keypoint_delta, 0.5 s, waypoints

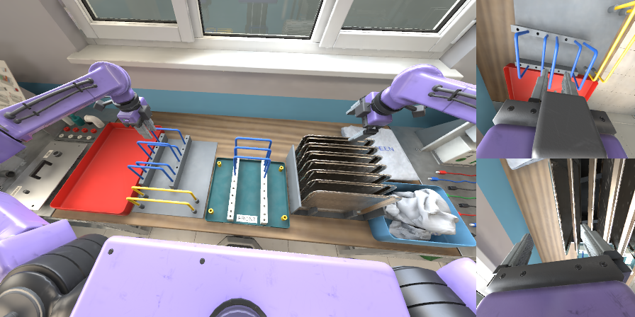R 410 416 400, 3 95 31, -9 31 -95, 94. L -336 456 404, 1 100 0, -9 0 -100, 30. Base. Head 5 58. Camera 1531, 0 85 53, 100 0 0

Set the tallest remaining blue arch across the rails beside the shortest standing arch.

R501500500 L476538506499499500499499500 B500500500
